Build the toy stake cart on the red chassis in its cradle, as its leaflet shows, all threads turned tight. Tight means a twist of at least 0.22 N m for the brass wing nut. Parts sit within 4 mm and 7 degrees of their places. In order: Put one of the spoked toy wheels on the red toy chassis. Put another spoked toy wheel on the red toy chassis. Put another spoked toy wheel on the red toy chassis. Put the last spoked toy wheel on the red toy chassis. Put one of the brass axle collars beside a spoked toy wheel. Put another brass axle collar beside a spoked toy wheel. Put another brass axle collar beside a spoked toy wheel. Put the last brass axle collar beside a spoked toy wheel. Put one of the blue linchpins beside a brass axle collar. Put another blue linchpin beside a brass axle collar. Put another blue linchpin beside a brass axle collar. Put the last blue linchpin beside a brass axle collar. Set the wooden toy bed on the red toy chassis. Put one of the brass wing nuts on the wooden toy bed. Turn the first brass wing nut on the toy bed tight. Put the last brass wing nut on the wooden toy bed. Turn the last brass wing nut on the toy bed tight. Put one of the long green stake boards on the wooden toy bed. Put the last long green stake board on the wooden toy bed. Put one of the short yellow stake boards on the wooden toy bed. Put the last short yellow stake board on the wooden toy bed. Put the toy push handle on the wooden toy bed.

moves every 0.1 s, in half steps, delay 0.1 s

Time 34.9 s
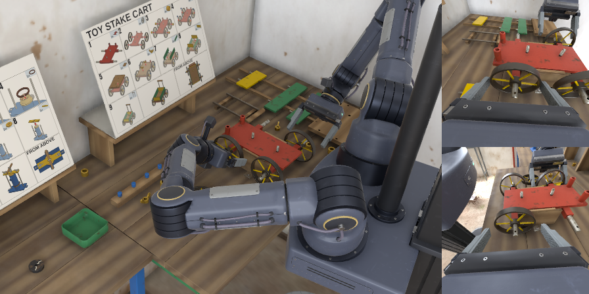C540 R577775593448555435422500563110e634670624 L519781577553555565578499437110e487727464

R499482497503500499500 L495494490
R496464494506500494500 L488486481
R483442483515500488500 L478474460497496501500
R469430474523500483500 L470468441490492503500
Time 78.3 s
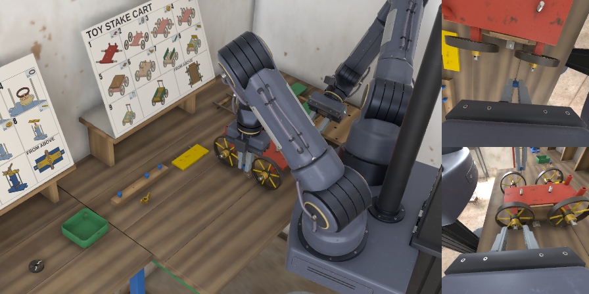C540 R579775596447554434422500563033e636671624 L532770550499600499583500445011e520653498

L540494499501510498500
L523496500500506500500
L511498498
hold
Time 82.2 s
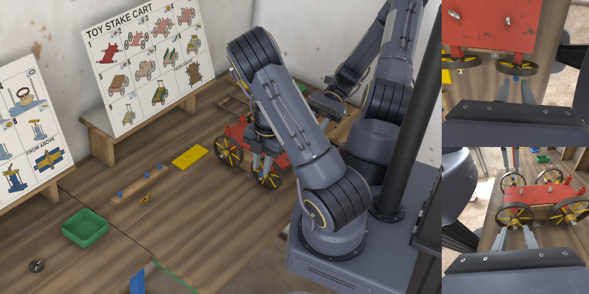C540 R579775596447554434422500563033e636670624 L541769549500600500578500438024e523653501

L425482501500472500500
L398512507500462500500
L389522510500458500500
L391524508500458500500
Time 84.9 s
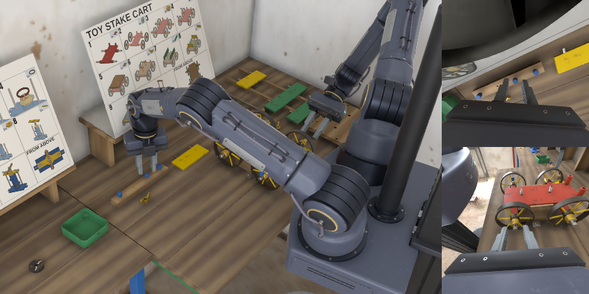C540 R579775596447554434422500563033e636670624 L462784556500600500593500536028e500684500

L499518496
L499512496
L501506496500500500472
hold
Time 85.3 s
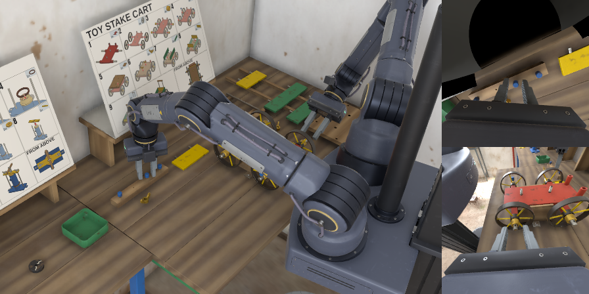C540 R579775596447554434422500563033e636670624 L462788555500600500593500536028e499686501

L503500499
hold
hold
hold
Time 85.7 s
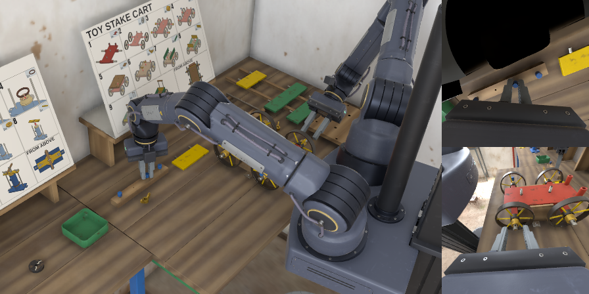C540 R579775596447554434422500563033e636670624 L462788555500600500593500536011e499686501

L501496498
L501486498
L503472499
L513458500502506501500
L528452506502516501500
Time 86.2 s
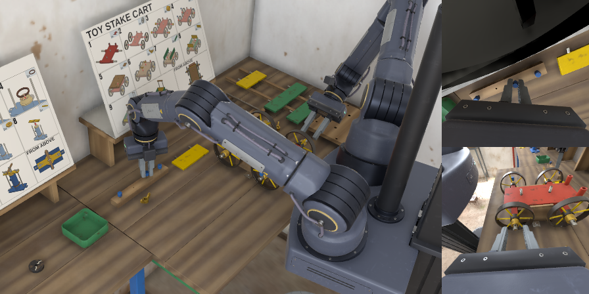C540 R579775596447554434422500563033e636670624 L462785556500600500593500536011e500685501

L560458517500534500500
L589470525498550499500
L606476531500558500500
L605478528500558500500
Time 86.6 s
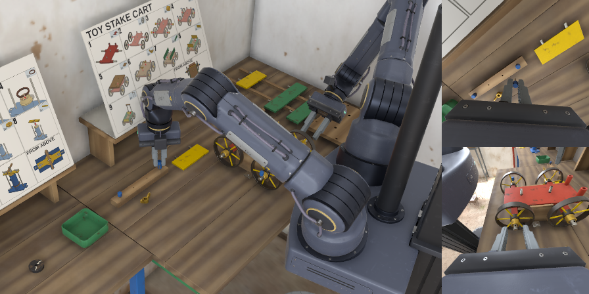C540 R579775596447554434422500563033e636671624 L473777559500600500599500514011e503676500

L605478528500558500500
L604478530500558500500
L600478529500556500500
L594478527501554498500
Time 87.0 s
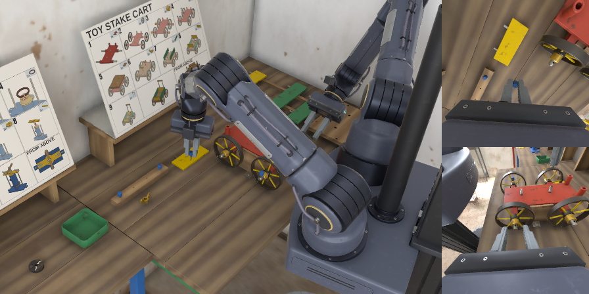C540 R579775596447554434422500563033e636671624 L495773566499600500596501472011e510669503

L577482521501544498500
L560488515500534500500
L539492509500522500500
L524494504500514500500
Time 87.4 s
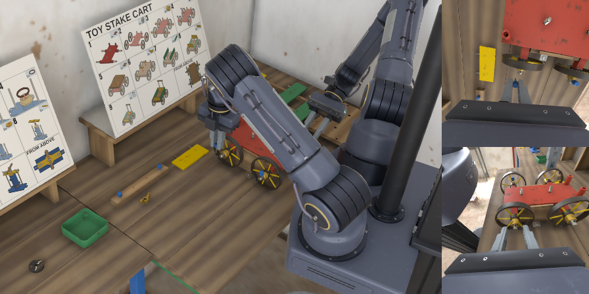C540 R579775596447554434422500563033e636670624 L512769571500600500582501442011e514666506

L510496501e496506501
L504498499
hold
hold
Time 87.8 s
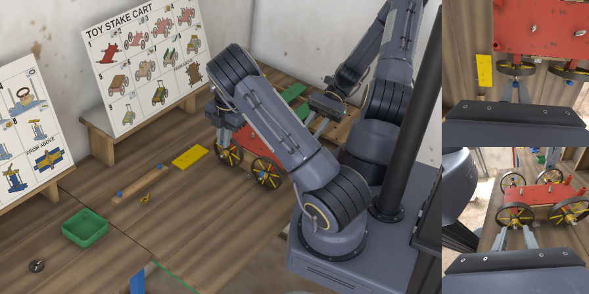C540 R579775596447554434422500563033e636670624 L515769572500600500578500437011e514666506

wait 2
L501502498
L501504498
L501508498
L501508498499500497500
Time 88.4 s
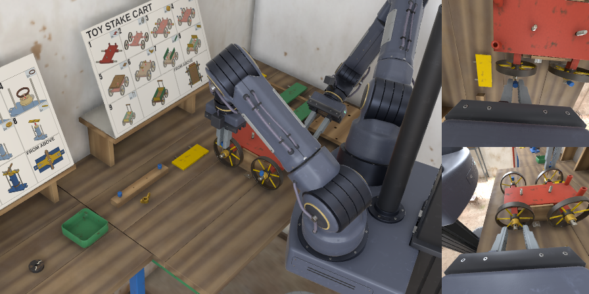C540 R579775596447554434422500563033e636670624 L515769572500600500578500437011e514666507

L501508498
L501508498
L503510497
L501510496
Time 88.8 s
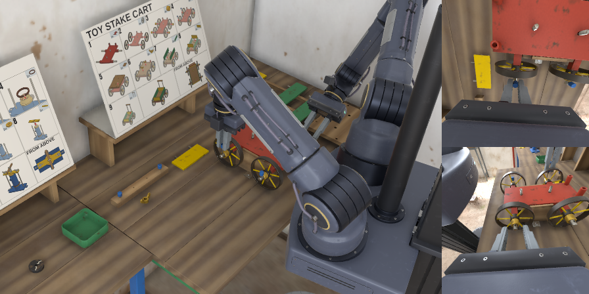C540 R579775596447554434422500563033e636670624 L515771572501600499578499437011e513668508

L501510496
L499510497
L499510496
L499508496
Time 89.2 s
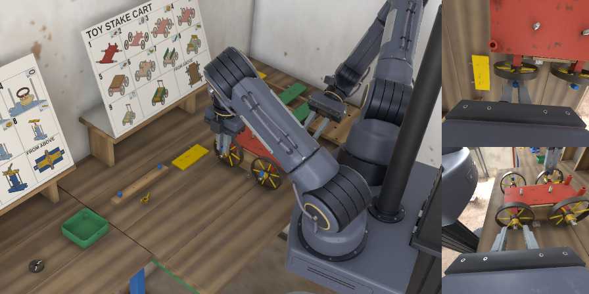C540 R579775596447554434422500563033e636670624 L515774572501600500578499437011e513669508

L501506496
L499504496
L499502497
hold
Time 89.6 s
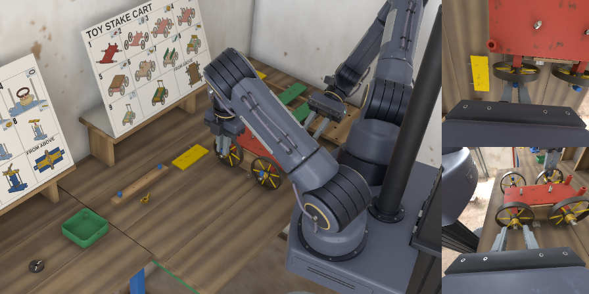C540 R579775596447554434422500563033e636670624 L515775572501600500578499437011e513670509

hold
hold
L501500496499500502513
hold
hold
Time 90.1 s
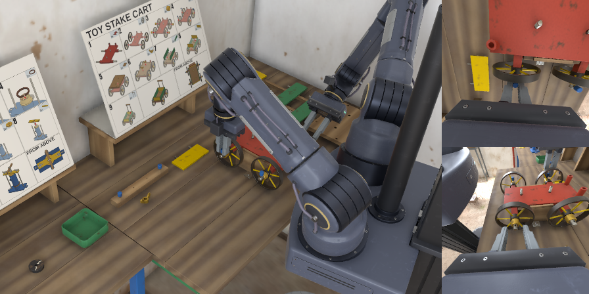C540 R579775596447554434422500563033e636670624 L515776572501600500578499437011e513670509

hold
hold
L501498498
R499486497503500499495 L499490497
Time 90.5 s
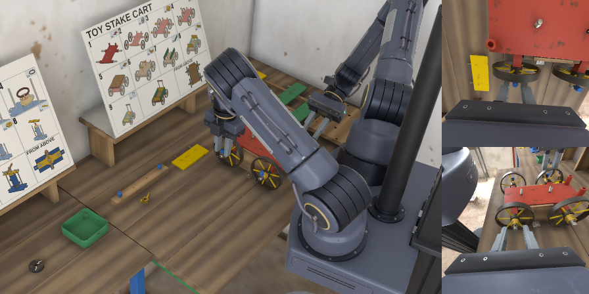C540 R579775596447554434422500563033e636670624 L515776572500600499578499437024e513670509

R497464497503502497500 L498476495
R491436495502506494500 L495456490502498501504
R484412492503510491500 L490438486502496501500
R470402489505512487500 L469450479504482499500
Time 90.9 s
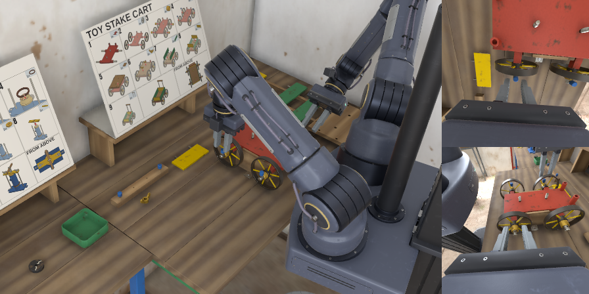C540 R578766596447557437424502565028e635663619 L514770571500600500578500438024e513667507

R454402486507514486500 L436480465511460500500
R433412481507518481500 L412508454515444501500
R418430475507522479500 L405518450516438502500
R406452471508524477500 L405522452516436503500
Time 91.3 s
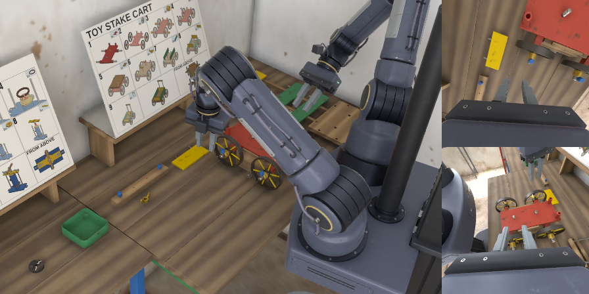C540 R566747593448567446433507574028e630643600 L500767564499600507593504464028e511662497

R400474471510524478500 L405522450516436503500
R394490469510524478500 L403520451516436503500
R390498468508524477500 L403520449516438502500
R392500469508522477500 L405520452516438502500
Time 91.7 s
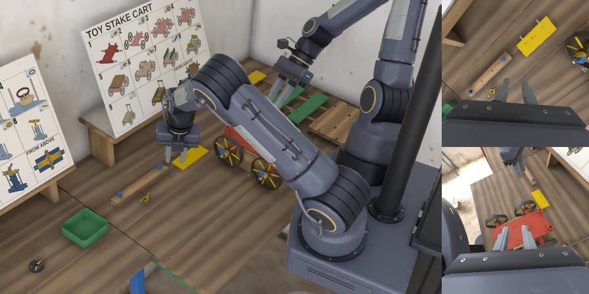C540 R545742587453578460448512585028e625638594 L479771553491598517599507511028e507662489

R394502471510522478500 L405520452514438503500
R392502469510524478500 L405520450514440503500
R392502469510524478500 L409520451516442503500
R392502469510524478500 L417518454514446503500
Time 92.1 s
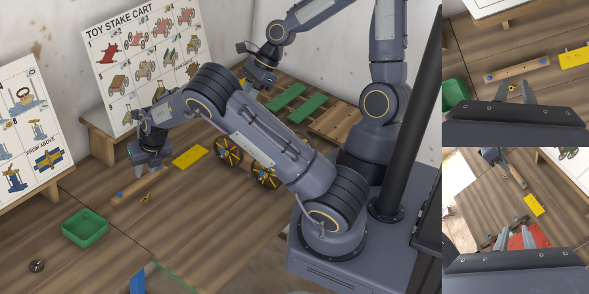C540 R522743581461588472465514593028e608640597 L459776544482596521584504554028e504665485

R395502467510524478500 L434514464510456501500
R393504467511526476500 L452508475508468503500
R397506468511526476500 L472506484506480502500
R397514468511524476500 L484502490504488501500
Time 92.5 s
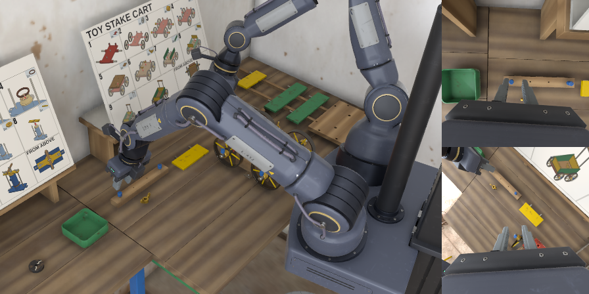C540 R499744574473595484483512598028e583643589 L446779537474594521565501576028e501669484

R401530469510524478500
R408552472510524478500 L501498498
R424574475509522480500
R441592481507518481500
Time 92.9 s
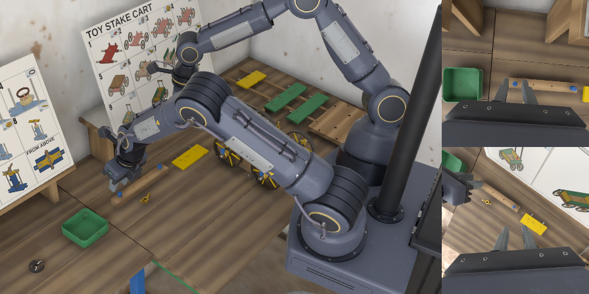C540 R479752568488599495502506600028e559655576 L444780536473594522562500578028e501669484

R460602488505516485500
R475600493504512489500
R487582495504508495500
R494564500503506497500
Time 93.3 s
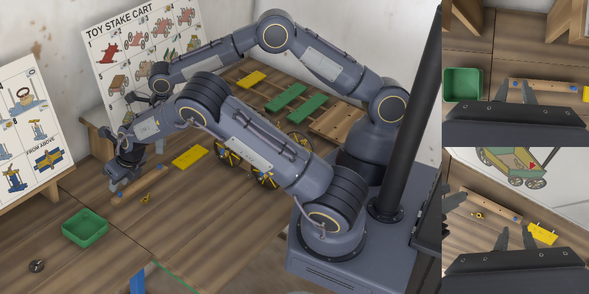C540 R471772566499600499513501599028e542674569 L444780536473594522563500578028e501669484

R498538499501504498500
R502520501
R502506501
hold
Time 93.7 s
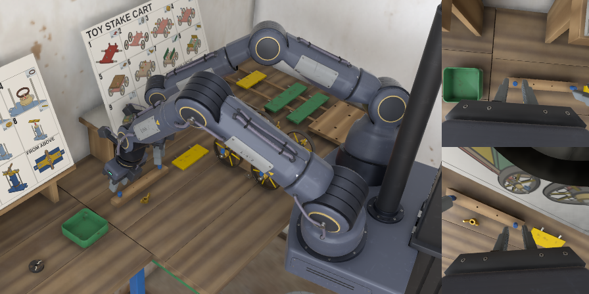C540 R470780566500600500515500599028e538682567 L444779536473594522563500578028e501669484

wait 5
R504498501 L503496503
hold
hold
hold
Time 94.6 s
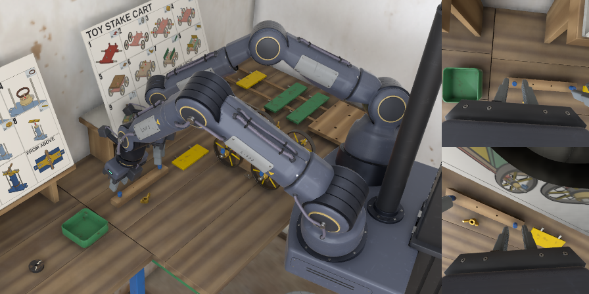C540 R470780566500600500515500599028e538682567 L445779536473594522563500578028e501669484

R502506501
R502514501
R504524499
R504526499
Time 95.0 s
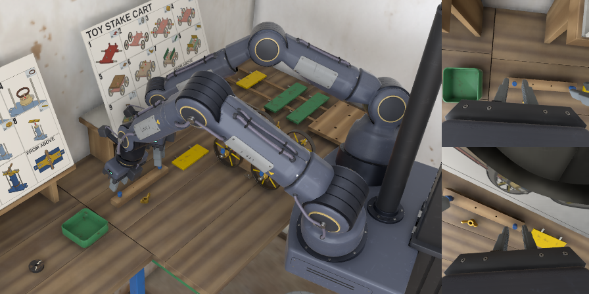C540 R470782566500600500515500599028e538683568 L445779536473594522563500578028e501669484

R502524501
R502516501
R503512499
R503506499
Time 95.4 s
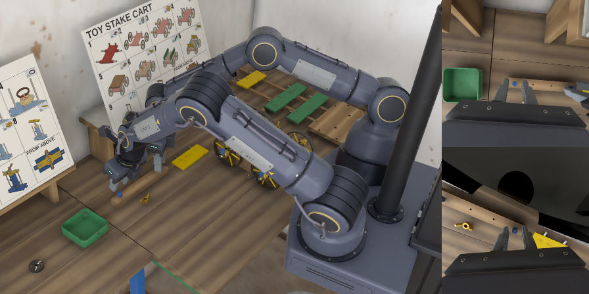C540 R470787566500600500515500599028e537686567 L445779536473594522563500578028e501669484

hold
hold
R502498501500500500472
hold
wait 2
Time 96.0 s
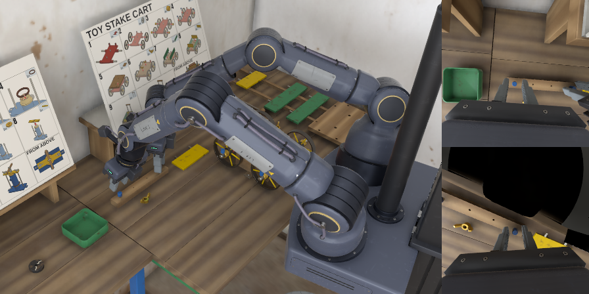C540 R470788566500600500515500599025e536687567 L445779536473594522563500578028e501669484

hold
hold
R504496499
R504486499
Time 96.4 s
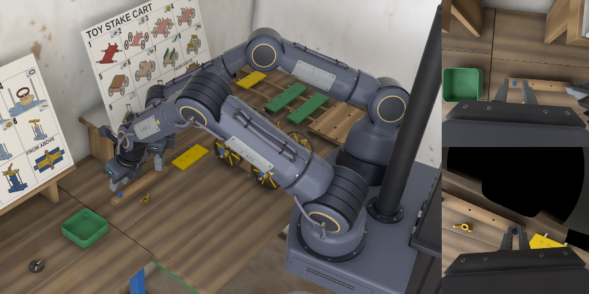C540 R470788566500600500515500599011e536687567 L445779536473594522563500578028e501669484

R504472499
R511452498
R524438492500498500500
R549428481502496501500
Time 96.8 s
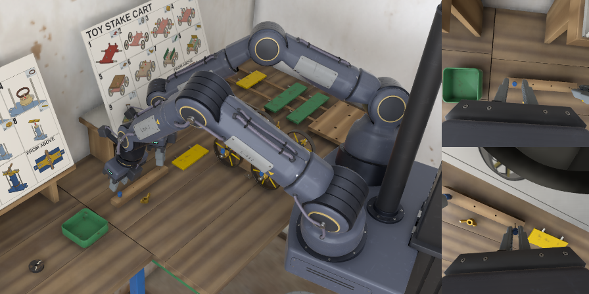C540 R471781565500600500515500599011e538683568 L445779536473594522563500578028e501669484

R572428470500492500500
R585428468501490498500
R588430472501490498500
R595434483501486498500
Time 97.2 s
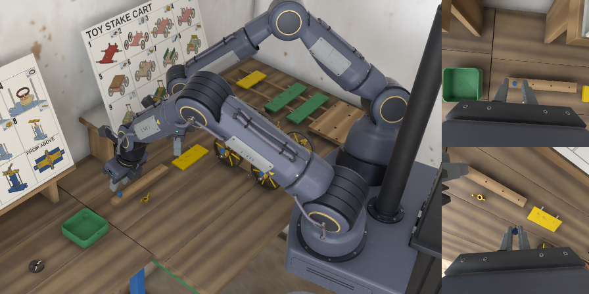C540 R486766560500600501509500600011e548664567 L445779536473594522563500578028e501669484

R601444495499482497500
R605456514498478499500
R605468528500474500500
R606478543501472498500
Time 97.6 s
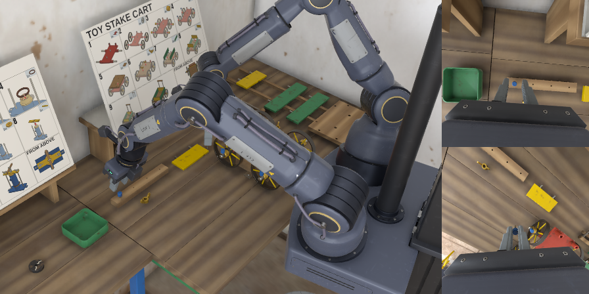C540 R506756560499600500496500600011e564648570 L445779536473594522563500578028e501669484

R604486554501470498500
R602492559501468498500
R601494561501468498500
R598494560500470500500
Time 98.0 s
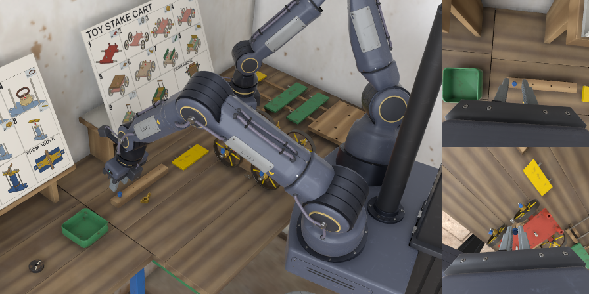C540 R527753571500600500474500596011e581640578 L445779536473594522563500578028e501669484

R598496560500470500500
R600496560501468498500
R600496560501468498500
R595498561500468500500
